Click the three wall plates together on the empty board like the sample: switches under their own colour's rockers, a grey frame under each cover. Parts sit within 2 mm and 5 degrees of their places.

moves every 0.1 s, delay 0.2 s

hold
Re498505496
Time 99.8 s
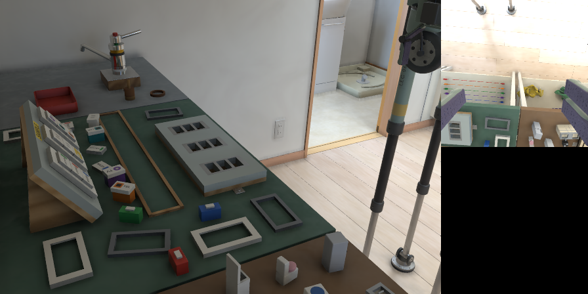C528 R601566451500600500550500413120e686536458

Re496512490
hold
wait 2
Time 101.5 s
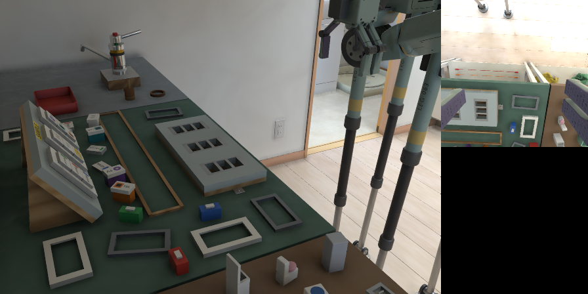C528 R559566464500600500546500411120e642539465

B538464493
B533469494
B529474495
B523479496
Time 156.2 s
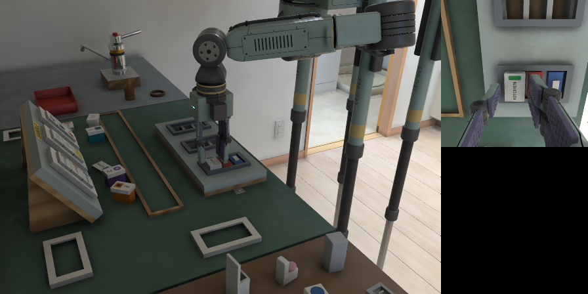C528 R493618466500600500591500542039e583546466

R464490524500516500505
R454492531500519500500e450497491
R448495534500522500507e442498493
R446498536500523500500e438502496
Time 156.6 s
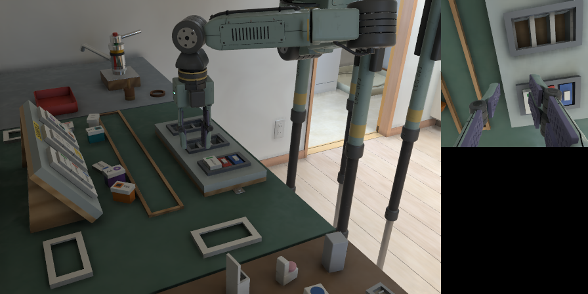C528 R480613474500600500597500524042e572545463

R447500536500523500503e439505500
R446500536500523501500e439506505
R446500536500523501504e439507510
R446500536500523501500e440506515
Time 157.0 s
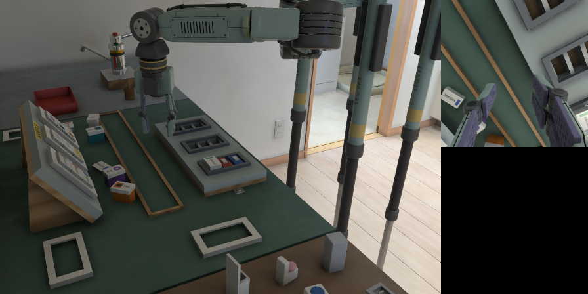C528 R457612490501600500599499489050e546545462

R446501536500524501503e441508519
R446503535500523501500e443511523
R446504535500523501500e444511528
R447507534500523501500e448511532
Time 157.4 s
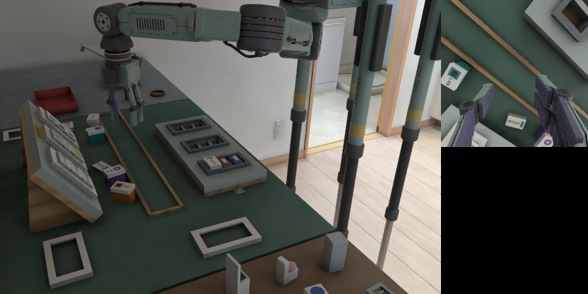C528 R433612506501600500589499455056e519548468

R447510534500523501500e449513537
R446511535500523501500e451515542
R446512535500522501500e455515547
R452511530500520502500e462514546
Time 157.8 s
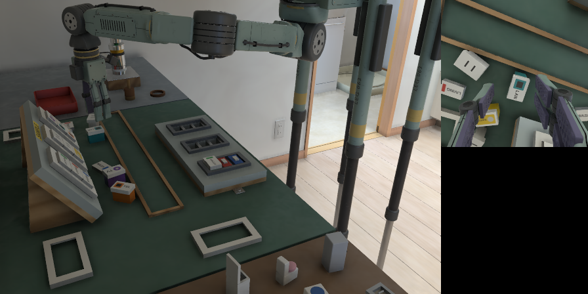C528 R409615522501600500568499426056e494554483

R460510525500517502500e470511543
R470507518500513501500e480509535
R482504510499508501500
R492502503
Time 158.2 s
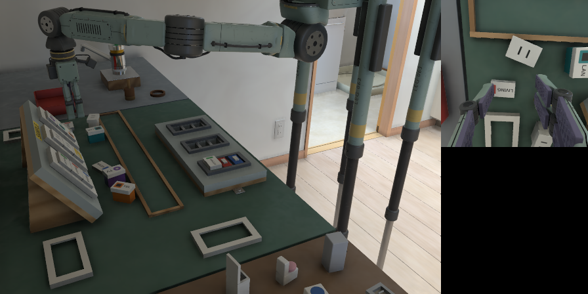C528 R390620536501600501544500410056e476560504

hold
hold
hold
R499504500
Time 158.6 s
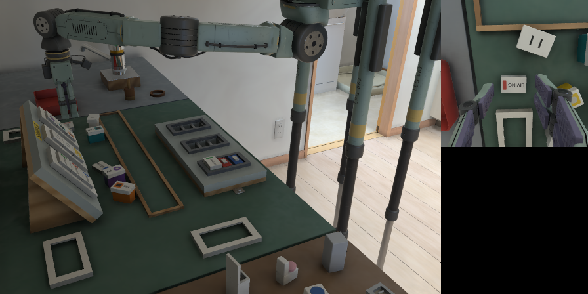C528 R387620537501600500540499408056e473561511

R499509500
R499517500
R500522500
R500518501
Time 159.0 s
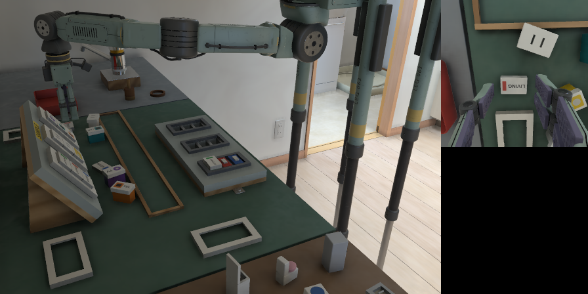C528 R386623537500600500540500408056e473562511

R500512500500500500475
R500506500
R500503500
hold
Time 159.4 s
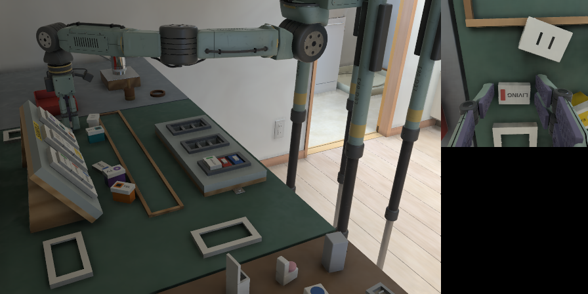C528 R386630537500600500540500408054e472567510

hold
hold
hold
R500497500
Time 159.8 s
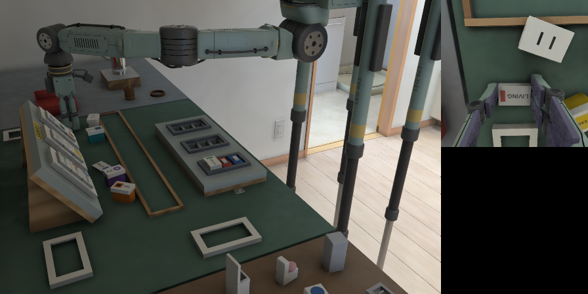C528 R386631537500600500540500408044e472567510

R500493499
R503487497
R507481492e507487489
R517476483e515482476
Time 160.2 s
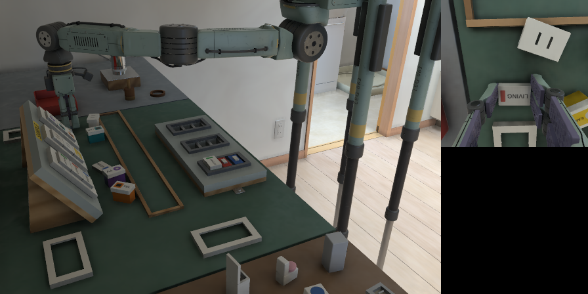C528 R387629537500600500540500408043e473566510

R527474473e524482464
R538474463e535484453
R546476457501499499500e543482450
R551482455
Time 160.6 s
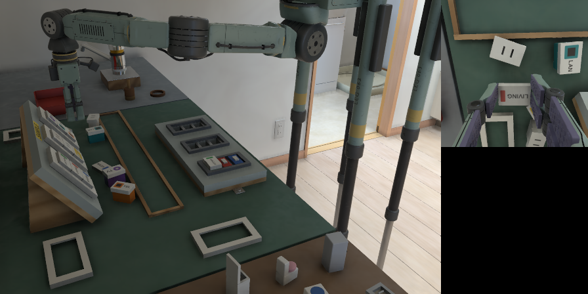C528 R395618528499600499540500408043e479559500

R552489458
R553494459e553493461
R555498460e554494466
R557500462e558498469
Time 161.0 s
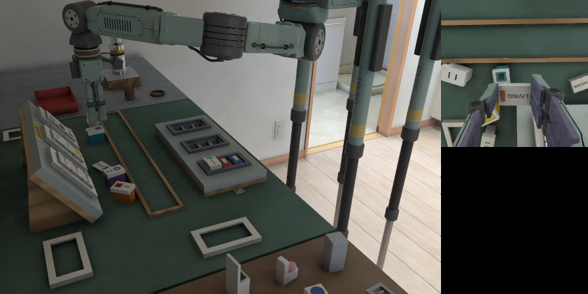C528 R418611509499600500541500409043e499554478

R556500466500499499500e558498475
R558500467e562498479
R559500468e562500484
R560502470e563502489
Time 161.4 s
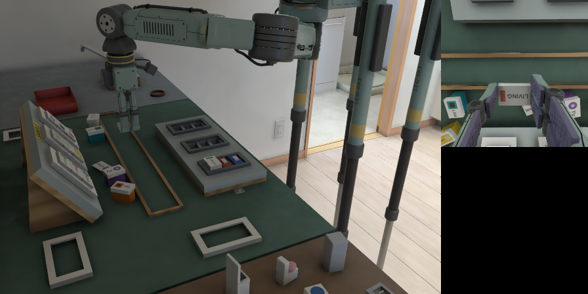C528 R442611493499600500541500409043e525552465

R561504472e564502494
R562505475501499499500e565504499
R562506477e567506504
R562508479
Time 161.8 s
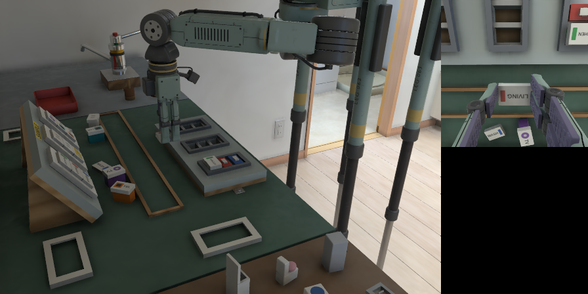C528 R469612480499600500542500409043e553552459

R558509482
R548509486
R534507490e534505512
R519505494e519500508
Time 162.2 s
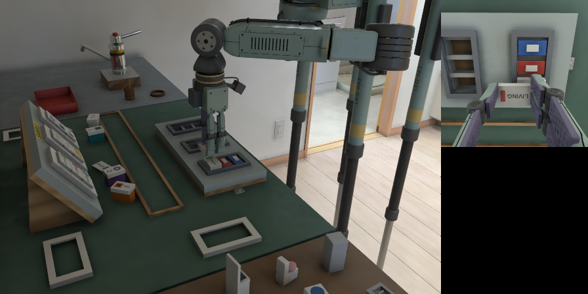C528 R495615472499600500542500409043e582556463

R507503498e506500503
hold
hold
hold
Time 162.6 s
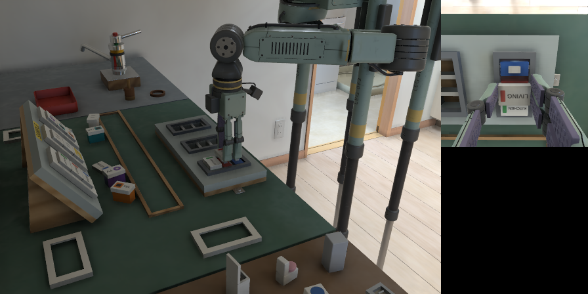C528 R502617470500600500542500409043e592557467

R500501500500499500500
hold
R500502500
R500503500
R500506500
R500507500
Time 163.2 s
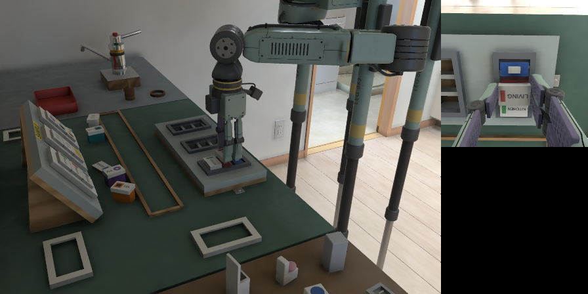C528 R502618470500600500543500410043e592558467

R499506500
R500504500
hold
hold
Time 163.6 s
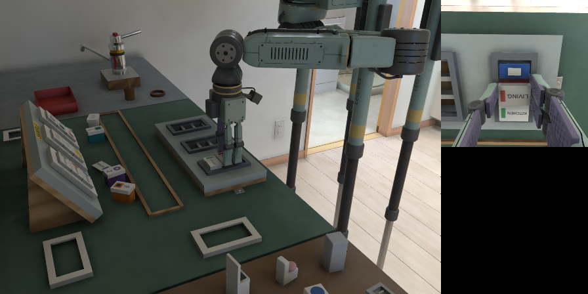C528 R502620470500600500543500410043e592559466

hold
R500502500
R500504500
R500508500
R500512500500500500500
R500514500
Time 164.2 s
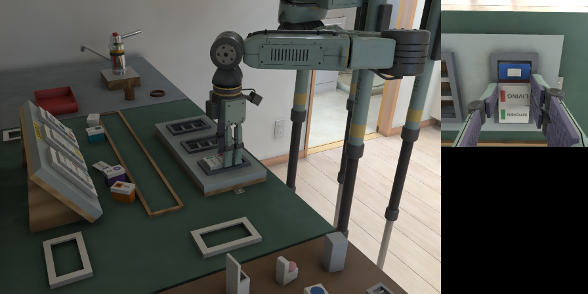C528 R502621470500600500543500410043e592560466

R500515499
R500516499
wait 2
R500508500
R500502500500500499510
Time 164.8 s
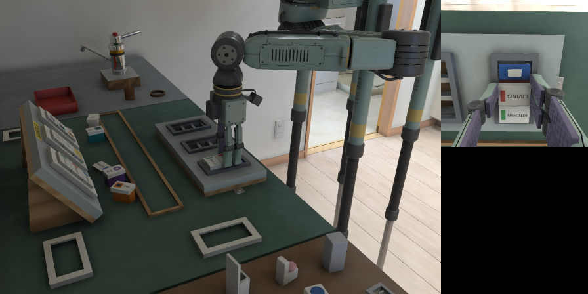C528 R502621470499600500543500410043e592560466

R500500500
hold
hold
hold
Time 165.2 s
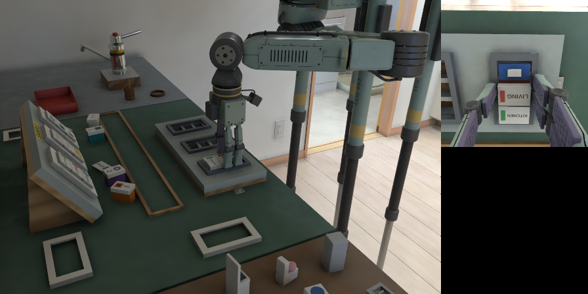C528 R502621470500600500543500410053e592560466

R500499500
R500497500
R500493500e501494501
R499490500e500492501
R494489500500499500500e494494498
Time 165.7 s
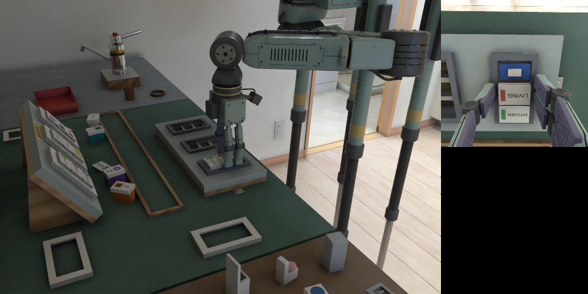C528 R502620470500600500543500410053e592560466

R486490501501498500500e486494495
R472493501501496500500e472493490
R460496502500494500500e460494487
R450498503499492500500e449496486
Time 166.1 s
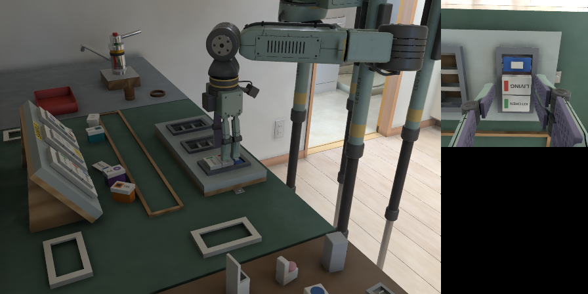C528 R499616470500600500544500410053e589556465

R443500504500491500503e442497488
R441500503500492501500e442496493
R440500503499492501500e442498497
R441501503499491501500e441499501
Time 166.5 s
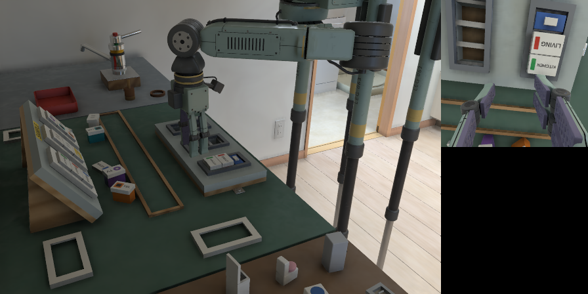C528 R478615471501600501554500416053e567554460

R441504503500491501500e443503504
R440506503500491501500e442505508
R441509503499491501500e443507512
R446510503499492501500e449509514
